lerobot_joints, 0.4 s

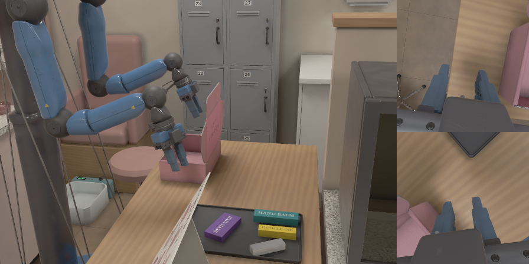R joints -7 0 111 -8 -92 38, 500 -194 111, 33 -10 -94, -52 -85 -10, 28. L joints 8 -9 122 4 -89 -8, 456 252 125, 41 -1 -91, -2 -100 0, 40. Torso joints 818. Base. Camera 857 -1396 730, -22 90 -38, 97 22 -3
{"right_j1.pos": -7.1, "right_j2.pos": 0.4, "right_j3.pos": 110.8, "right_j4.pos": -7.9, "right_j5.pos": -92.5, "right_j6.pos": 38.3, "right_grip.pos": 30, "left_j1.pos": 7.6, "left_j2.pos": -8.7, "left_j3.pos": 121.9, "left_j4.pos": 3.7, "left_j5.pos": -89.4, "left_j6.pos": -8.1, "left_grip.pos": 42, "t1.pos": 817.9, "forward.pos": 0.0, "left.pos": 0.0, "turn_left.pos": 0.0}

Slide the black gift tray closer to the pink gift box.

{"right_j1.pos": 0.5, "right_j2.pos": 5.7, "right_j3.pos": 104.8, "right_j4.pos": -6.2, "right_j5.pos": -97.0, "right_j6.pos": 48.2, "right_grip.pos": 30, "left_j1.pos": 7.5, "left_j2.pos": -8.8, "left_j3.pos": 121.8, "left_j4.pos": 3.5, "left_j5.pos": -89.2, "left_j6.pos": -8.1, "left_grip.pos": 42, "t1.pos": 817.9, "forward.pos": -0.1, "left.pos": 0.2, "turn_left.pos": 0.0}
